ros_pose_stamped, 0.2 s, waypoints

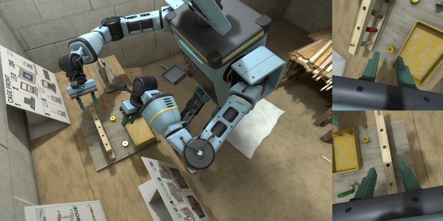R 606 -69 169, 1 56 -83, 100 2 2, 45. L 489 61 155, 45 -4 -89, -88 -20 -43, 32. Base. Camera 582 553 886, -29 -51 -81, -88 48 1
right_pose: {position: {x: 0.6059, y: -0.0690, z: 0.1688}, orientation: {x: -0.668, y: -0.684, z: -0.213, w: 0.200}}
right_gripper: {position: 0.0451}
left_pose: {position: {x: 0.4885, y: 0.0611, z: 0.1548}, orientation: {x: -0.751, y: 0.619, z: -0.189, w: 0.131}}
left_gripper: {position: 0.0320}
base: {forward: 0.0000, left: 0.0000, turn_left: 0.000}

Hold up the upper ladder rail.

right_pose: {position: {x: 0.6059, y: -0.0359, z: 0.1610}, orientation: {x: -0.669, y: -0.667, z: -0.231, w: 0.232}}
left_pose: {position: {x: 0.4788, y: 0.0568, z: 0.1588}, orientation: {x: -0.851, y: 0.445, z: -0.259, w: 0.106}}
base: {forward: 0.0001, left: 0.0000, turn_left: 0.000}
